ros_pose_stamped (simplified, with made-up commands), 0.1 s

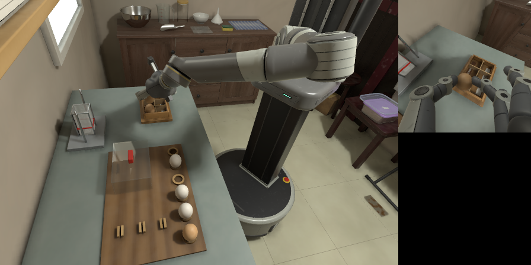R 511 -316 148, -5 -73 -68, -100 5 2, 28, tips 0 -27 176, 30 94 176, 0 25 178, -30 95 176. Base. Camera 940 376 676, -54 -50 -67, -73 68 7
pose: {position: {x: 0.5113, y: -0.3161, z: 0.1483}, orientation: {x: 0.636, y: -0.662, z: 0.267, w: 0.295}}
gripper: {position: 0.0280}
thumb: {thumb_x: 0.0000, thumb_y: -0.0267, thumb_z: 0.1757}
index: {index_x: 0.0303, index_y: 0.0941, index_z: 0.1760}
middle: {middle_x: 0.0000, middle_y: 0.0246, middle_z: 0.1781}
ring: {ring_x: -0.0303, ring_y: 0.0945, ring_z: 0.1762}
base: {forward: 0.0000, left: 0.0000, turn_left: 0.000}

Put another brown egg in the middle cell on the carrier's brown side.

pose: {position: {x: 0.4916, y: -0.3571, z: 0.1422}, orientation: {x: 0.615, y: -0.681, z: 0.257, w: 0.303}}
gripper: {position: 0.0136}
thumb: {thumb_x: 0.0000, thumb_y: -0.0162, thumb_z: 0.1726}
index: {index_x: 0.0303, index_y: 0.0943, index_z: 0.1759}
middle: {middle_x: 0.0000, middle_y: 0.0086, middle_z: 0.1731}
ring: {ring_x: -0.0303, ring_y: 0.0941, ring_z: 0.1764}
base: {forward: 0.0000, left: 0.0000, turn_left: -0.001}
